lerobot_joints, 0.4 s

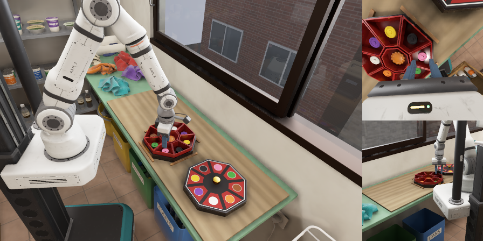R joints -7 25 130 0 25 26, 448 49 914, 0 0 -100, -30 -95 0, 34. Torso joints 538. Base. Camera 397 -691 1601, 12 79 -61, 99 -10 6
{"j1.pos": -7.4, "j2.pos": 24.5, "j3.pos": 130.4, "j4.pos": -0.5, "j5.pos": 25.1, "j6.pos": 25.5, "grip.pos": 31, "t1.pos": 538.2, "forward.pos": 0.0, "left.pos": 0.0, "turn_left.pos": 0.0}

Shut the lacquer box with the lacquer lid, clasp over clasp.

{"j1.pos": 0.5, "j2.pos": 28.7, "j3.pos": 121.0, "j4.pos": -0.3, "j5.pos": 30.2, "j6.pos": 20.8, "grip.pos": 42, "t1.pos": 538.2, "forward.pos": 0.0, "left.pos": 0.0, "turn_left.pos": 0.0}
